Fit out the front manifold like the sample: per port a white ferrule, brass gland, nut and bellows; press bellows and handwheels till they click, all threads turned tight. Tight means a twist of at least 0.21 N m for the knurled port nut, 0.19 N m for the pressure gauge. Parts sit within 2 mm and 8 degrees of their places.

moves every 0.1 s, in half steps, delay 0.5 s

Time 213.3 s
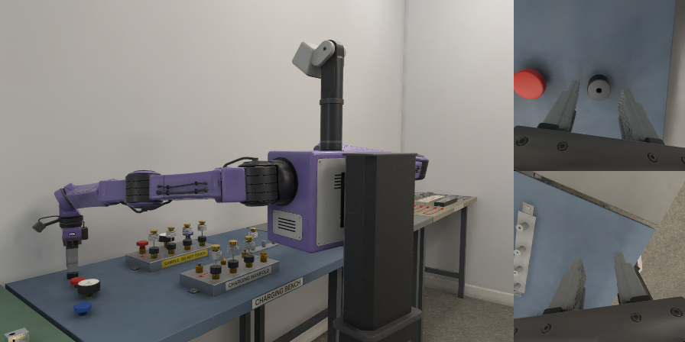C503 R568558629500600500599500484038e648517605 L358594535500600500451500587050e428527490

hold
L500500500500500500460
L500500500500500500460
L500498500500500500469
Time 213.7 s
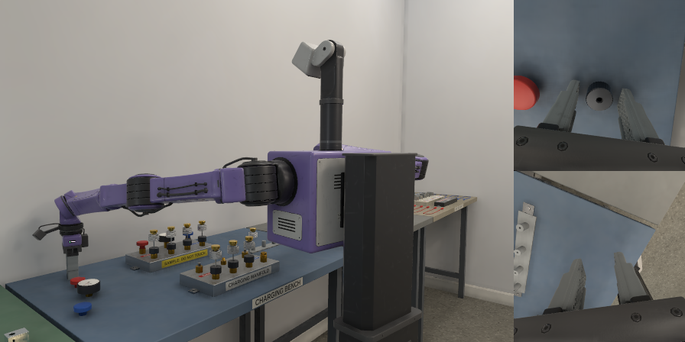C503 R568558629500600500599500484038e648517605 L358599535500600500451500587050e429529492

hold
hold
hold
L506474502500494500500
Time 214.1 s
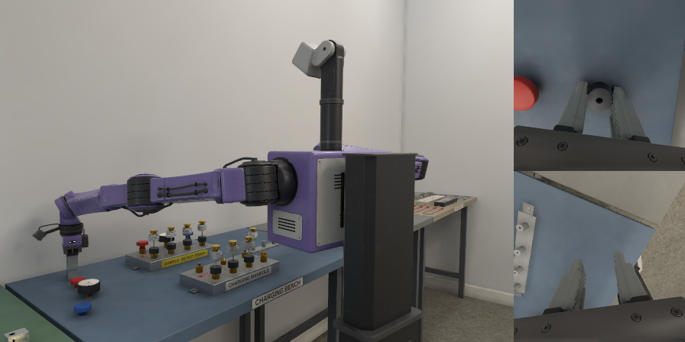C503 R568558629500600500599500484038e648517605 L358599535500600500451500587031e429529492

L516450501500486500500
L546434506500480500500
L583434508500476500500
L614446511501474498500e500468388
L632456513501474498500
L640464516501474498500
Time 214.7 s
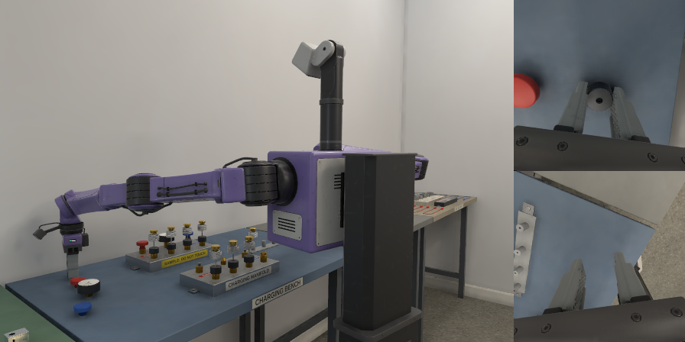C503 R568558629500600500599500484038e648517605 L359597535500600500450500586031e428528491

L641466517499474497500
L641468517499472497500
L642468515499472497500
L641466517499474497500
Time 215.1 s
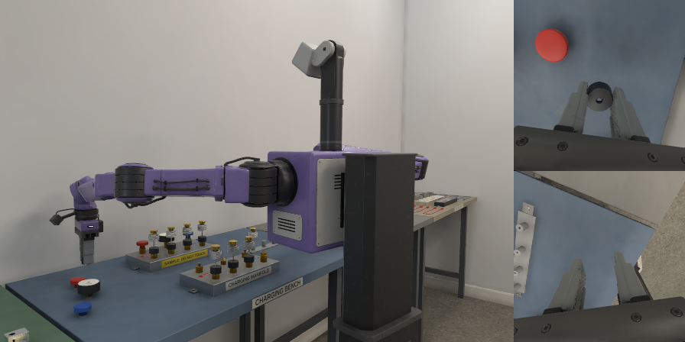C503 R568558629500600500599500484038e648517605 L372587537499600500438499579031e427521476

L641468517499474497500e506492480
L641468517499474497500e504492486
L641468517499474497500e501494498
L641466517499474497500
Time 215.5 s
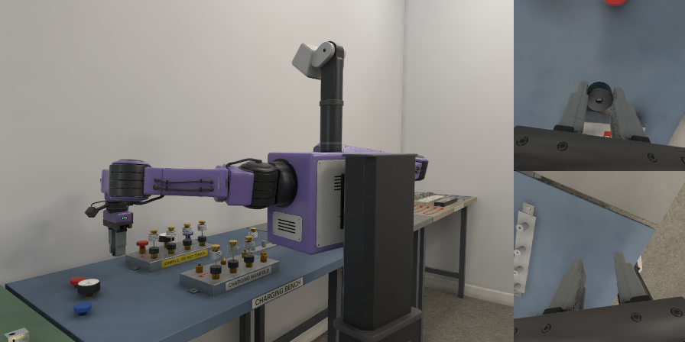C503 R568558629500600500599500484038e647518605 L398580539499600500426499567031e429518461

L641468517499472497500
L641466517499472497500
L642468515499474497500
L641468517498474499500
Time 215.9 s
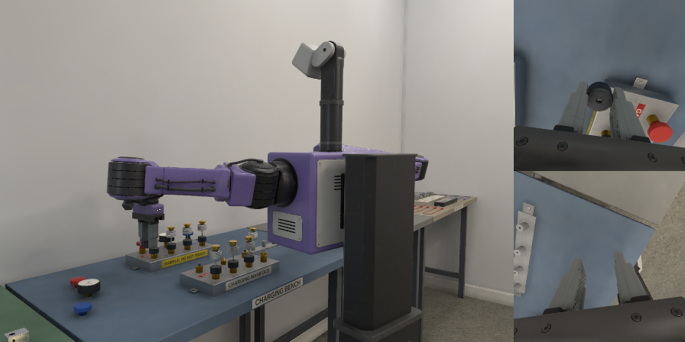C503 R568558629500600500599500484038e647517605 L418576541499600500417499556031e430516458

L641468517500474500500e494462558
L641466517501474498500e500454571
L641466517501474498500e502450578
L642468515499472497500e509442589
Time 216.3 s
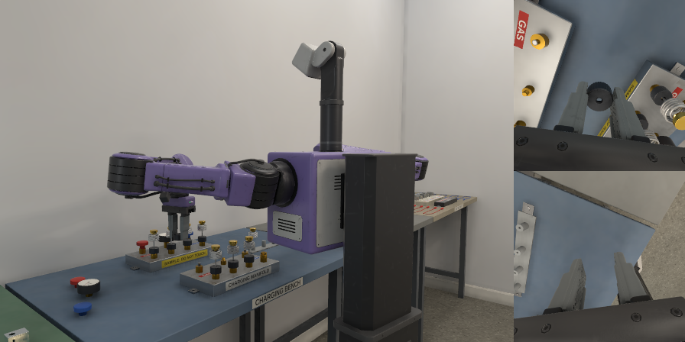C503 R568558629500600500599500484038e647517605 L442570544499600500410499543031e429514460

L642472515499472497500e517438599
L642482515499472497500e528436608
L640498516499474497500e536442614
L626530515499474497500e540462616
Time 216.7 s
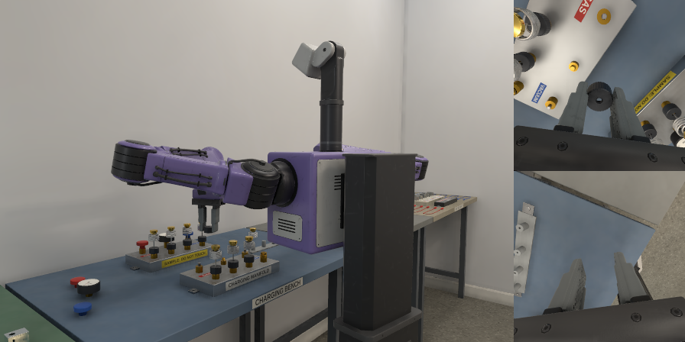C503 R568558629500600500599500484038e647517605 L465565546499600500404499529031e429507469

L607562514501474498500e537486612
L573584509501474498500e525510590
L540590504501474498500e514526564
L516578501501474498500e506528539
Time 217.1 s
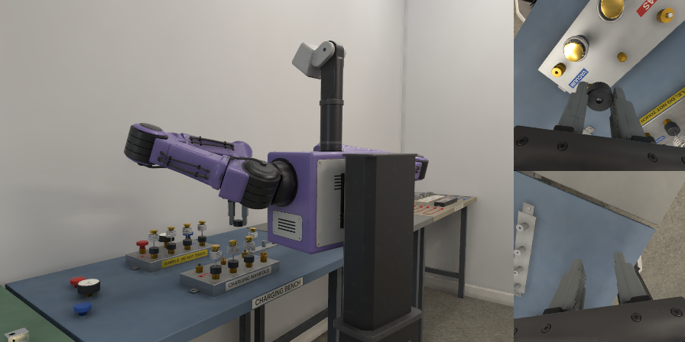C503 R568558629500600500599500484038e647517605 L488561549499600500401499513031e431497485

L507560500501474498500
L503536499501480498500
L502518501
hold
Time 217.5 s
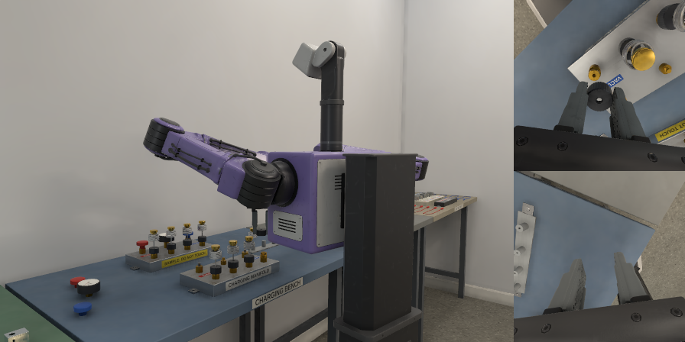C503 R569558629500600500599500484038e647517605 L504571550499600500400499498031e438493503

hold
hold
hold
Le513470501
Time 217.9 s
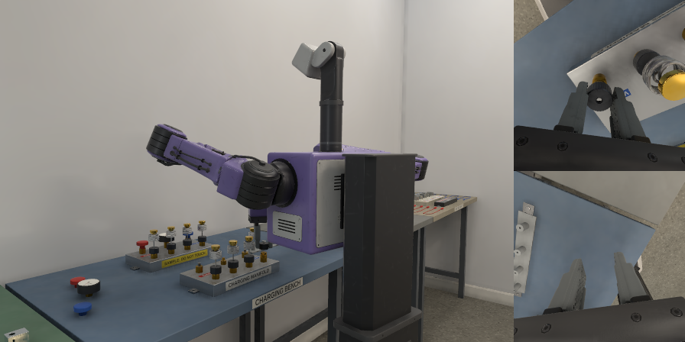C503 R568558629500600500599500484038e647518605 L505580550500600500401500484031e439496509

Le532434502
Le548410503
Le561404501
Le569406499
Le577410499
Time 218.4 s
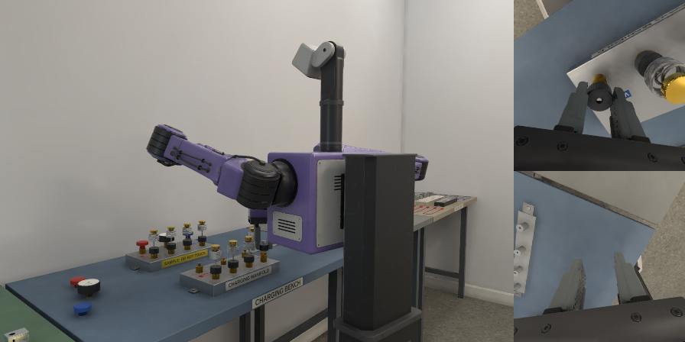C503 R568558629500600500599500484038e647518605 L506581550500600500401500483031e439496509

Le584416499
Le582426498
Le560450498
hold
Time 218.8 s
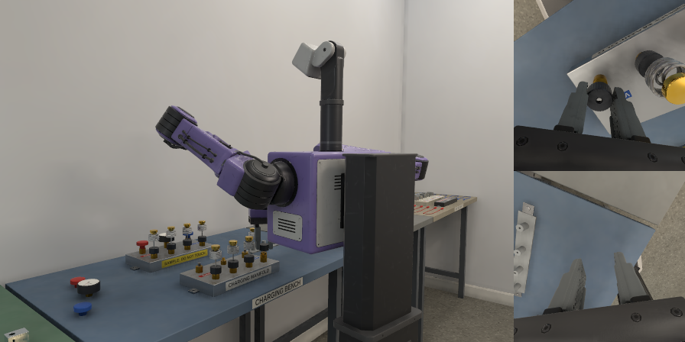C503 R569558629500600500599500484038e647517605 L506581550500600500401500484031e445485509

hold
hold
hold
hold
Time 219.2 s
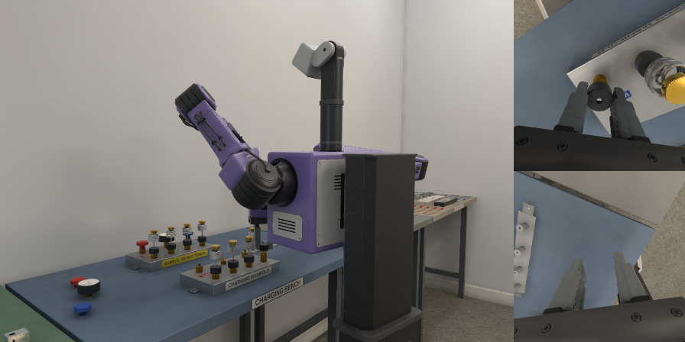C503 R568558629500600500599500484038e647517605 L506581550500600500401500483031e458470509

L501510498
L501520498
L499526497
L500524500
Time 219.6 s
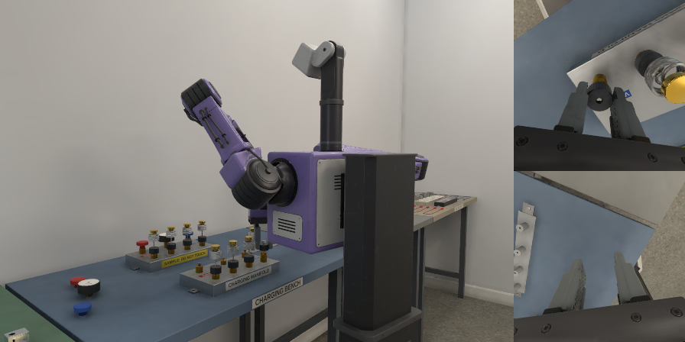C503 R568558629500600500599500484038e647517605 L505581550500600500401500483031e462467509

L500516500
hold
hold
hold
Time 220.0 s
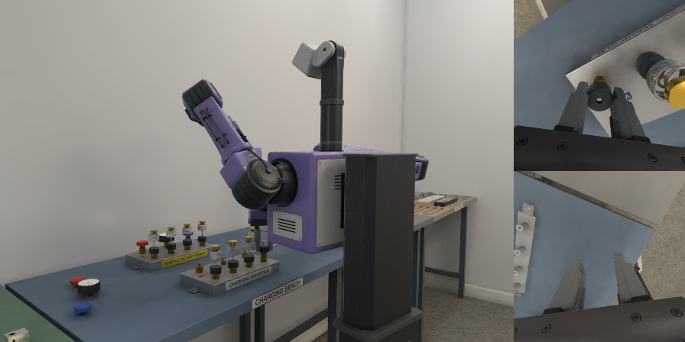C503 R569558629500600500599500484038e647517605 L506583550500600500401500483031e463467510

L501502498500542500500
L501502498500586500500e453536499
L501502498500618500500
L503502499500630500500
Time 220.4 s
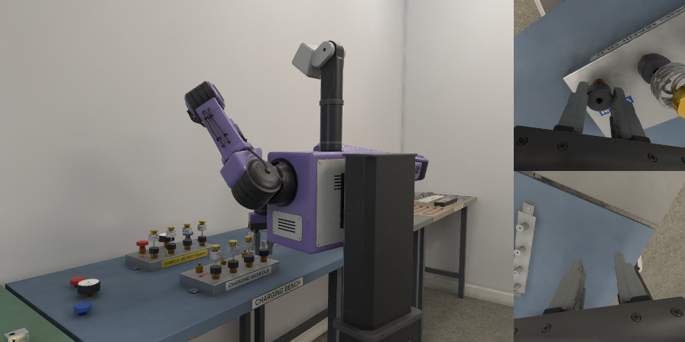C503 R568558629500600500599500484038e647517605 L505585550499600500401499483031e464468512

L503502499500632500500e441556500
L503502499500634500500
L503502499500634500500
L503502499500634500500e454556497
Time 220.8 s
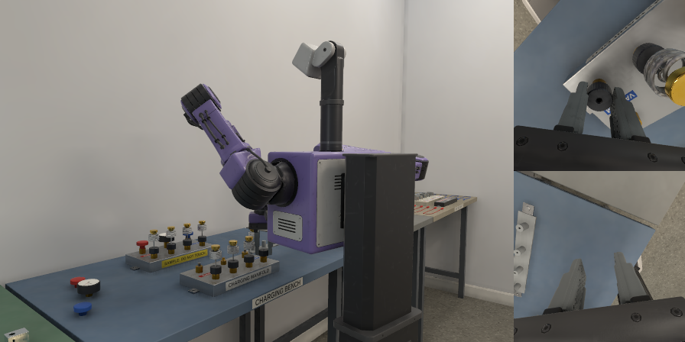C503 R569558629500600500599500484038e647517605 L505585550499600500401499511031e461470512

L503502499500632500500
L503502499500632500500e462556497
L503502499500634500500
L504502498500634500500e467554496
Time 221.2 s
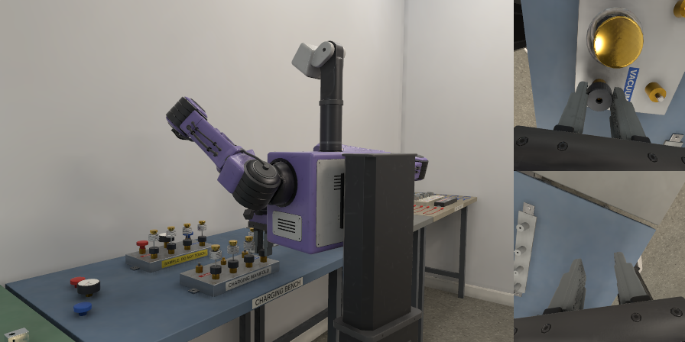C503 R568558629500600500599500484038e647517605 L505585550499600500435499576031e452478512

L504502498500634500500
L504502498500634500500
L502502497498634499500e476550497
L502502497500634500500
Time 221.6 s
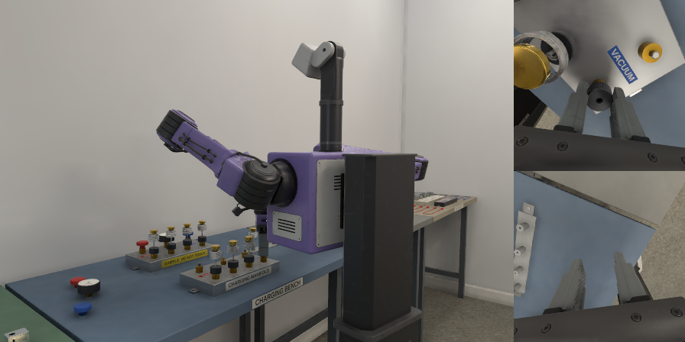C503 R568558629500600500599500484038e648518605 L505585550499600500506500600031e445487512

L502502497500634500500e480548494
L502502497500634500500
L502502497500632500500e484548495
L502502497500632500500
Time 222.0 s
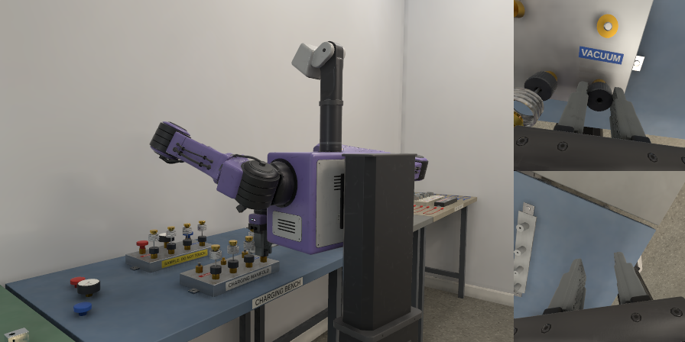C503 R568558629500600500599500484038e647518605 L505585551499600501573500568031e441495511

L502502497500634500500e486548496
L502502497500634500500
L501502498500634500500e491546496
L499502497500626500500
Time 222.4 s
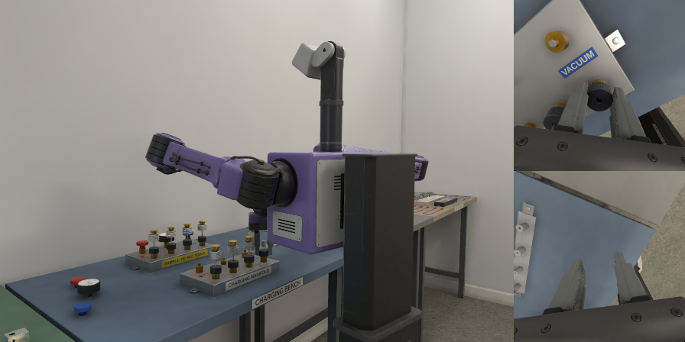C503 R568558629500600500599500484038e648518605 L505585551500600500600500498031e437502510

L499502497500592500500
hold
hold
hold
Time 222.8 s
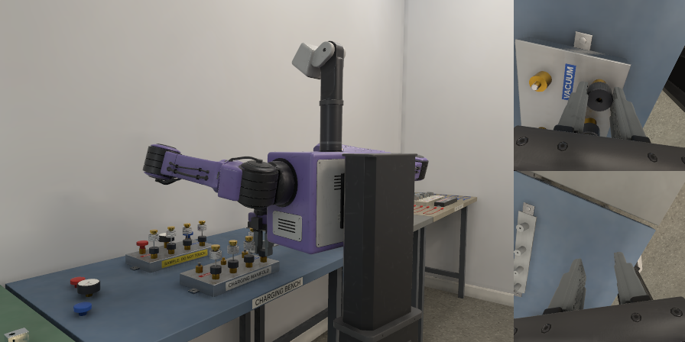C503 R568558629500600500599500484038e647517605 L506585551500600500571500430031e435509509

hold
hold
L499502497500502500513
hold
